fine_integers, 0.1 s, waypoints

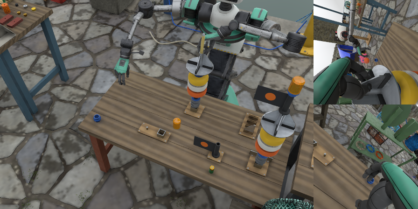R 612 -421 251, 0 1 -100, 100 9 0, 54, tips 15 12 125, 24 81 125, 6 82 126, -10 40 66, -22 39 59. L 419 -3 456, 57 -6 -82, 1 100 -7, 0, tips 15 -40 124, 24 -53 125, 6 -53 125, -10 -43 56, -22 -42 51. Base. Camera 1692 352 1523, -58 -30 -76, -44 90 -2
61210,-42088,25110,-21140,-23196,-67,5378,1459,1230,12468,2403,8061,12546,589,8153,12558,-1001,4020,6590,-2166,3944,5935,41950,-322,45552,-142,25387,-866,0,1517,-3994,12394,2432,-5299,12540,630,-5334,12475,-997,-4324,5556,-2175,-4194,5077,0,0,0

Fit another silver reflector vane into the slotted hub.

61203,-42056,25147,-21142,-23198,-60,5386,1463,1219,12468,2401,8080,12547,586,8160,12554,-1015,3905,6481,-2108,3959,5849,42155,886,45642,3678,25309,-2040,0,1615,-5254,11918,2212,-4504,12221,538,-4740,12215,-1010,-4353,5539,-2134,-4193,5074,-18,-34,7
